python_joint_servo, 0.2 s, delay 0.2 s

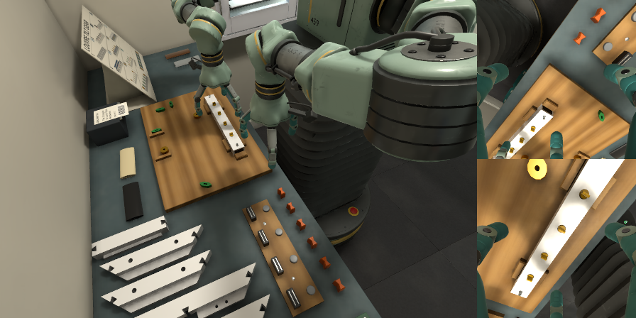R joints 79 30 -87 123 118 -114 -50, 391 -92 859, 0 0 -100, -100 1 0, 122, tips 0 -69 147, 60 35 147, -59 34 147. L joints 103 41 -108 135 117 -91 7, 349 162 904, 0 0 -100, 39 92 0, 121, tips 0 68 147, 60 -34 147, -60 -34 147. Torso joints 325. Base. Camera 558 547 1368, -20 -61 -77, -91 40 -8
right.servo_j([1.381, 0.520, -1.519, 2.138, 2.052, -1.981, -0.868])
right.gripper.move(0.122)
right.move_thumb(0.000, -0.069, 0.147)
right.move_index(0.060, 0.035, 0.147)
right.move_middle(-0.059, 0.034, 0.147)
left.servo_j([1.806, 0.708, -1.890, 2.365, 2.047, -1.585, 0.129])
left.gripper.move(0.121)
left.move_thumb(0.000, 0.068, 0.147)
left.move_index(0.060, -0.034, 0.147)
left.move_middle(-0.060, -0.034, 0.147)
torso.move(0.325)
base.move(0.000, 0.000, 0.000)

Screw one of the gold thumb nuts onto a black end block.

right.servo_j([1.370, 0.582, -1.485, 2.086, 2.061, -1.992, -0.979])
right.gripper.move(0.092)
right.move_thumb(0.000, -0.059, 0.147)
right.move_index(0.044, 0.025, 0.147)
right.move_middle(-0.043, 0.025, 0.147)
left.gripper.move(0.094)
left.move_thumb(0.000, 0.059, 0.147)
left.move_index(0.043, -0.025, 0.147)
left.move_middle(-0.045, -0.026, 0.147)
